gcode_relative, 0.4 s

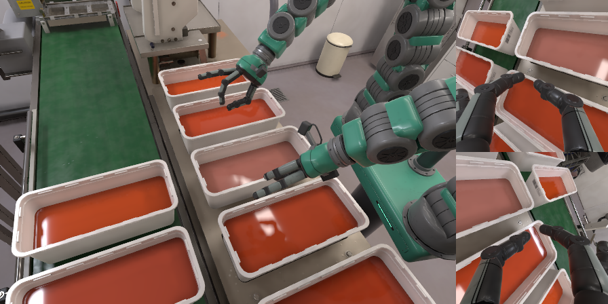R 624 -149 1063, 63 40 -67, 77 -22 59, 56, tips 0 -11 146, 12 20 146, -12 104 128. L 554 117 1064, 56 -23 -79, -76 -51 -39, 56, tips 0 11 146, 12 -20 147, -12 -103 128. Camera 752 430 1558, -15 -62 -77, -99 16 7

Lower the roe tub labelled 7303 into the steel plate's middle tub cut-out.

M2
